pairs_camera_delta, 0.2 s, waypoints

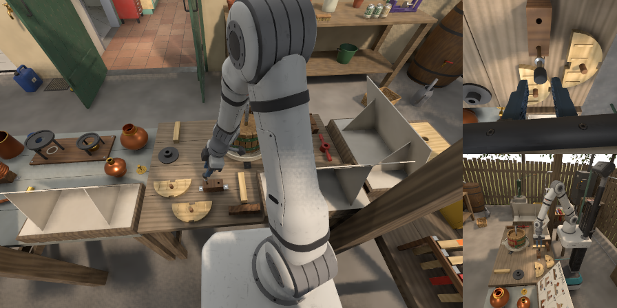R -95 63 780, -35 61 71, 18 79 -58, 29. Base. Head -5 53. Camera 819, 0 -60 -80

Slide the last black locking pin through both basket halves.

position x=-10 y=+15 z=+20 rotation rx=-0.2 ry=-0.6 rz=+1.2 grip=+6 | base forward=+1 left=+0 turn_left=+0.0 | head pan=-0.1 tilt=+0.0
